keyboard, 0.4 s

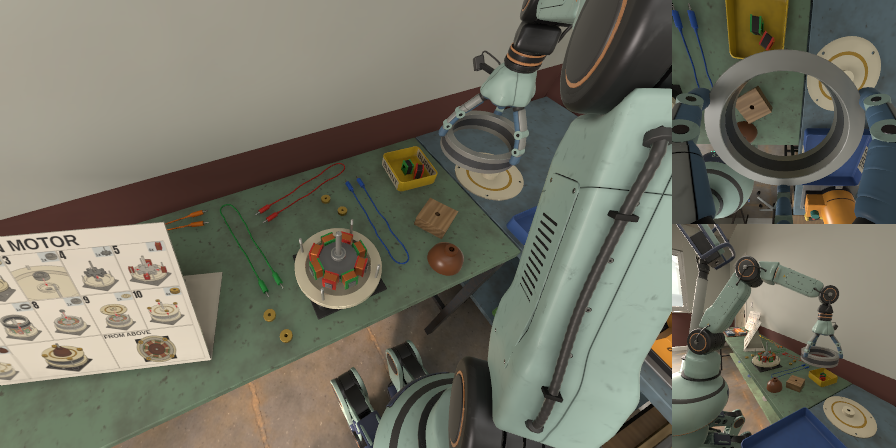R 326 403 522, -1 100 0, 100 1 -9, 142, tips 0 -89 142, 78 45 142, -77 44 142. Base. Head -25 55. Camera 623, 0 82 57, 100 0 0

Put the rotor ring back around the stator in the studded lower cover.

> a76 r11 s55 index 1 -1 0
